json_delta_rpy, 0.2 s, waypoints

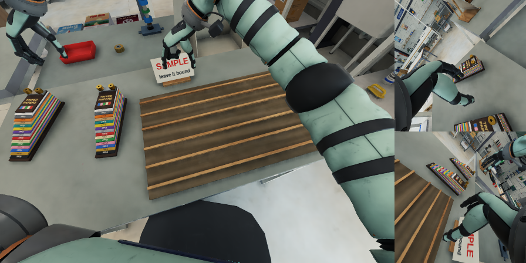R 545 133 152, 0 0 -100, -16 99 0, 50, tips 13 -3 104, 12 82 105, 5 36 62. L 482 475 197, 0 0 -100, 50 -87 0, 50, tips 13 -8 105, 20 -71 106, 6 -71 105. Base. Head 9 49. Camera 178 14 425, 48 10 -87, 15 -99 -3

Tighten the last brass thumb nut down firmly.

{"done": true}
